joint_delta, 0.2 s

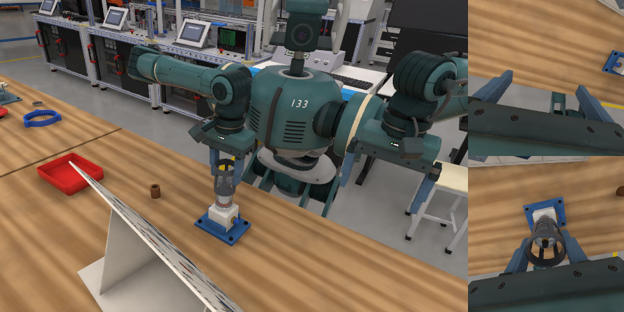R joints 113 15 -90 99 -67 92 -96, 378 8 162, 0 0 -100, 1 -100 0, 53. L joints -7 126 30 110 131 -94 34, 347 319 244, 0 0 -100, 0 -100 0, 110. Torso joints 254. Base. Camera 852 328 560, -72 -46 -52, -56 82 6

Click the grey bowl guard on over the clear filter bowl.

R483503469524477462508490 L500501501499501499500500 T499 B500500500
